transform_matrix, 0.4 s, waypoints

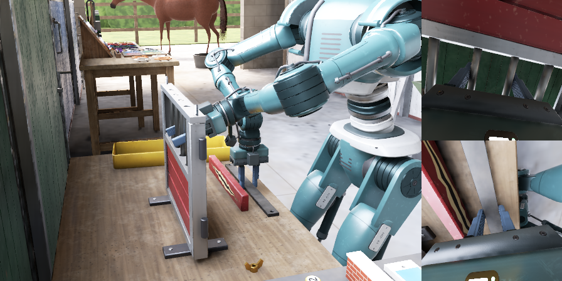R 268 -135 14, 1 -1 -100, -100 0 -1, 32. L 525 28 242, 94 -1 -33, 1 100 0, 79. Base. Camera 705 1036 552, -25 -92 -30, -96 27 -1
right matrix: -0.004 -1.000 0.005 0.268 -1.000 0.004 -0.013 -0.135 0.013 -0.006 -1.000 0.014; gripper: 0.032
left matrix: -0.333 0.013 0.943 0.525 0.006 1.000 -0.012 0.028 -0.943 0.001 -0.333 0.242; gripper: 0.079
base: 0.000 0.000 0.000

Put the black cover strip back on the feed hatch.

right matrix: -0.004 -1.000 0.005 0.268 -1.000 0.004 -0.013 -0.135 0.013 -0.005 -1.000 0.040; gripper: 0.000
left matrix: -0.335 0.014 0.942 0.523 0.015 1.000 -0.009 0.028 -0.942 0.011 -0.335 0.239; gripper: 0.040
